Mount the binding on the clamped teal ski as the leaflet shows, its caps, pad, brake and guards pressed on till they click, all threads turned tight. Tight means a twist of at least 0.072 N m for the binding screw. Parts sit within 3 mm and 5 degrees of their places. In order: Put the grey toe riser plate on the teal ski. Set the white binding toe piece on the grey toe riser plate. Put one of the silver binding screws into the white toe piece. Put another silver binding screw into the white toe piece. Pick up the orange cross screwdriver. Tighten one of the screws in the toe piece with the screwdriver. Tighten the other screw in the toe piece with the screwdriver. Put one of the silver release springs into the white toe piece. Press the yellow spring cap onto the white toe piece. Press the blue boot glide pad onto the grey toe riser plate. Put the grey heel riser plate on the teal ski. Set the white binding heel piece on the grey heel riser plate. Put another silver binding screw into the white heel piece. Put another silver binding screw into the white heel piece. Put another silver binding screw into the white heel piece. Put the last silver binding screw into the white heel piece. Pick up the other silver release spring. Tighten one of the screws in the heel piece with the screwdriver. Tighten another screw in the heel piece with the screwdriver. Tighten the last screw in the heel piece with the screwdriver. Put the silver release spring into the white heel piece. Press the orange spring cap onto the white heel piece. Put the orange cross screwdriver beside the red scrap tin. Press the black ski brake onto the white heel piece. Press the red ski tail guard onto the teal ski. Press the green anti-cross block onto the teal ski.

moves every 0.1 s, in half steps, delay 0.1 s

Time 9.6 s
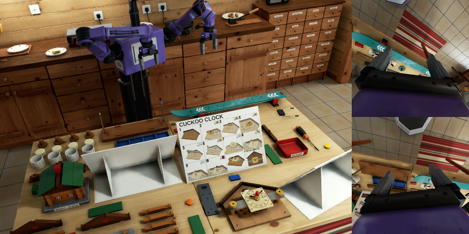C535 R446693668500600500579500561094e365633647 L539686698500600500579500561094e531638782

hold
B500500503
B500500511
B500500523
B501500535
R503500502 L502500504 B501500545
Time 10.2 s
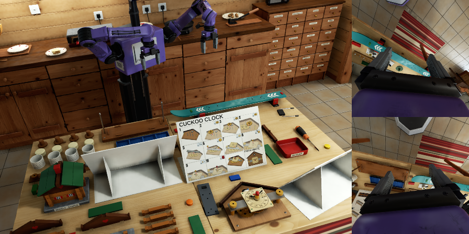C535 R450693669500600500577500564094e368633646 L541686704500600500577500564094e530638785

B501500554
L502500504 B500500562
B501500568
B501500573
B501500577
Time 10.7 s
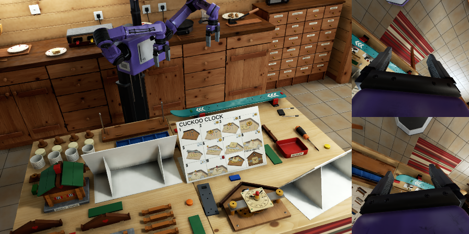C535 R468693679500600500560500580094e392633638 L549686733500600500560500580094e521638809

R502500501 B501500579
L499500502 B501500578
B501500576
B501500573
B501500568
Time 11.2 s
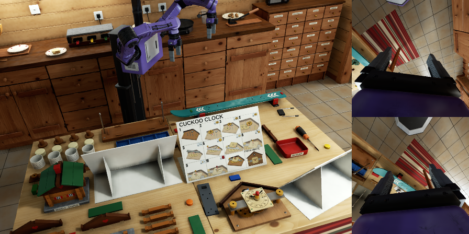C535 R487693698500600500535500594094e426633637 L549686773500600500535500594094e500638837

B501500562
B500500554
L500500497 B500500544
B500500533
R498500496 B501500523
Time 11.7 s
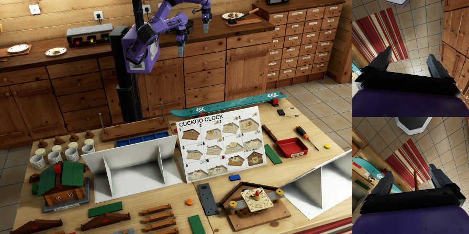C535 R497693715500600500514500599094e454633643 L542686802500600500514500599094e477638855

L501498496 B501500512
B502500503
R500500497 L502500497 B508500499
B516500499
B525500500
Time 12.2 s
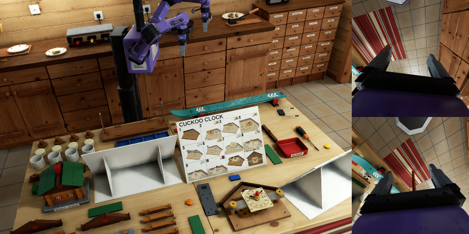C535 R499693716501600500512500599094e457633643 L542686804501600500512500599094e477638856

L508504499 B532500500
B540500500
B546500501
B552500501
B558500500
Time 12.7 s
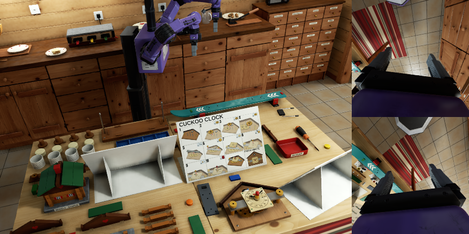C535 R520693713500600500511500599094e476633641 L563686801500600500511500599094e495638854

B563500502
B566500501
B568500500
B571500500
B571500500
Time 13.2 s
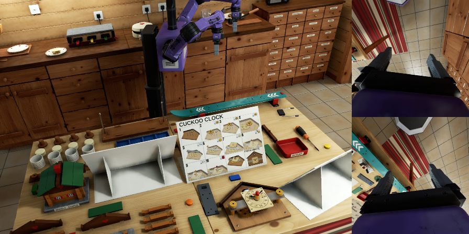C535 R557693711499600500511500599094e509635635 L600687799499600500511501599094e530637848

B570500500
B569500500
B568500500
B566500502
B561500500
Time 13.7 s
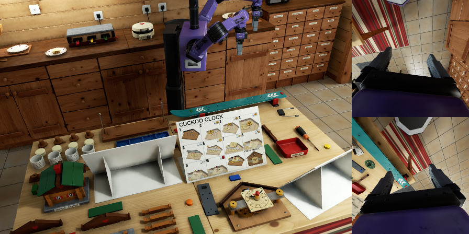C535 R593693705500600500511500599094e545636629 L635686793500600500511500599094e568636843

B556500500
B550500500
B543500500
B537500499
B530500500
